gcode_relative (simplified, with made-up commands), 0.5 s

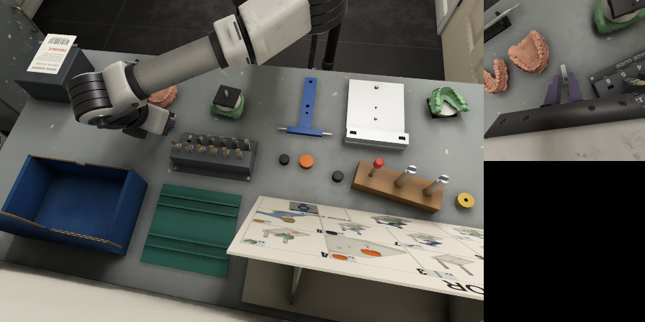R 638 -323 19, -38 18 -91, 45 89 -1, 15. Base. Camera 1018 -112 609, -42 -7 -90, 2 100 -9

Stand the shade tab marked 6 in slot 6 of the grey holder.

G91 G1 X3.4 Y-2.0 Z-2.3 A4.4 B9.3 C-0.1 S14.7
